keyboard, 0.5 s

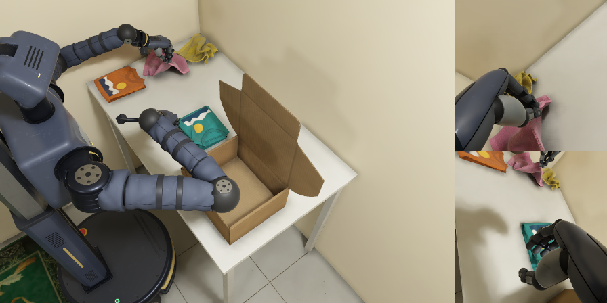R -227 1002 800, 0 100 0, 10 0 99, 35, tips 15 22 124, 21 72 126, 4 72 125, -13 73 122, -28 75 109. L -254 1029 1225, 17 98 9, -85 19 -49, 0, tips 15 -38 125, 19 -51 126, 4 -52 126, -13 -47 122, -28 -49 109. Base. Camera 1933, 0 81 59, 100 0 0

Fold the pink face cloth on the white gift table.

R> x1 L> d16 r49 s28 i3 e5 l5
